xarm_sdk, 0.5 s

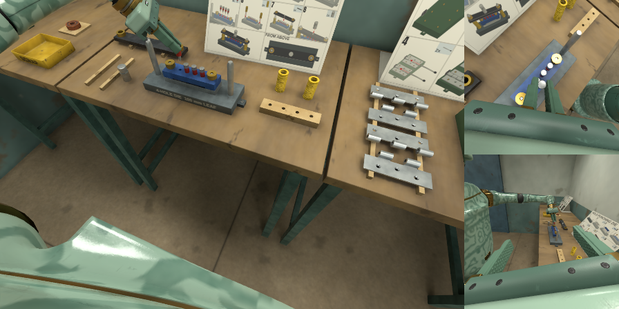R 453 -259 1231, 2 100 -9, 95 1 30, 110. L 600 375 1003, 28 -50 -82, -87 -50 1, 13. Base. Camera 143 27 1330, 51 21 -84, 38 -92 0
right.set_servo_cartesian([452.9, -258.8, 1230.7, 107.4, -71.6, 162.4])
right.set_gripper_position(850)
left.set_servo_cartesian([599.5, 375.5, 1003.5, 179.6, -35.3, -59.8])
left.set_gripper_position(104)
base.move(0.0, 0.0, 0.0)

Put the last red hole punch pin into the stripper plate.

right.set_servo_cartesian([453.0, -259.1, 1230.7, 107.3, -71.6, 162.5])
left.set_servo_cartesian([610.6, 391.8, 971.0, 180.0, -35.1, -59.9])
left.set_gripper_position(57)
base.move(-0.1, -0.1, 0.0)
